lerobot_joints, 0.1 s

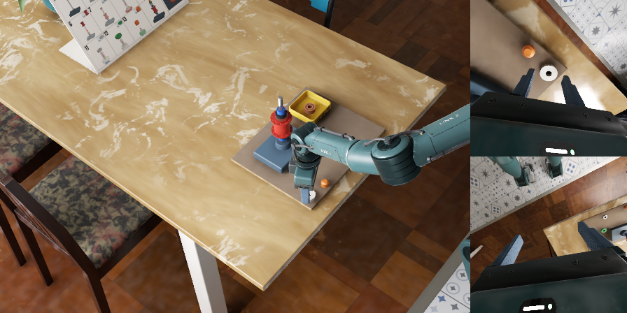R joints 95 7 -77 113 100 -100 108, 286 40 364, 0 0 -100, 0 100 0, 110. L joints 47 70 -76 71 84 -60 39, 406 528 39, 0 0 -100, -61 79 0, 54. Torso joints 466. Camera -449 1240 1573, 54 -32 -78, -60 -79 -9
{"right_j1.pos": 95.3, "right_j2.pos": 6.8, "right_j3.pos": -76.8, "right_j4.pos": 113.3, "right_j5.pos": 100.4, "right_j6.pos": -100.5, "right_j7.pos": 108.1, "right_grip.pos": 100, "left_j1.pos": 46.8, "left_j2.pos": 69.5, "left_j3.pos": -75.7, "left_j4.pos": 71.1, "left_j5.pos": 84.3, "left_j6.pos": -60.2, "left_j7.pos": 39.2, "left_grip.pos": 49, "t1.pos": 466.0}

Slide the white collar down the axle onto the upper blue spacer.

{"right_j1.pos": 95.3, "right_j2.pos": 6.8, "right_j3.pos": -76.8, "right_j4.pos": 113.3, "right_j5.pos": 100.4, "right_j6.pos": -100.5, "right_j7.pos": 108.2, "right_grip.pos": 100, "left_j1.pos": 45.7, "left_j2.pos": 68.2, "left_j3.pos": -75.8, "left_j4.pos": 69.2, "left_j5.pos": 84.3, "left_j6.pos": -58.8, "left_j7.pos": 38.6, "left_grip.pos": 49, "t1.pos": 466.0}
